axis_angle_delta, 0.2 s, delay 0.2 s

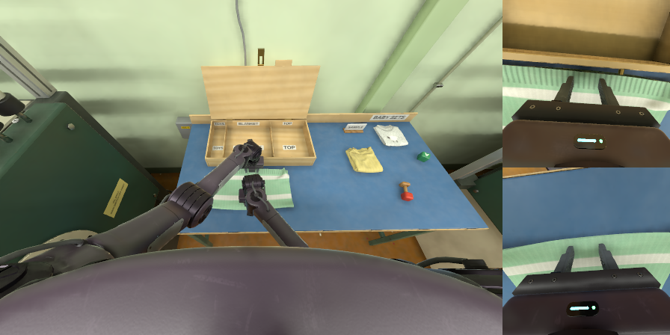R 406 -3 26, 0 1 -100, -1 100 1, 47. L 592 -4 24, 14 0 -99, 1 -100 0, 47. Base. Head 0 57. Camera 125 0 786, 54 0 -84, 0 -100 0

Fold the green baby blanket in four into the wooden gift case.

right position: 0.0 -0.1 -0.5; rotation: -1.00 0.03 -0.02 0.3
left position: 0.0 0.0 -0.4; rotation: -0.70 0.09 -0.71 0.7; gripper: 4.4
base: 0.0 0.0 0.0
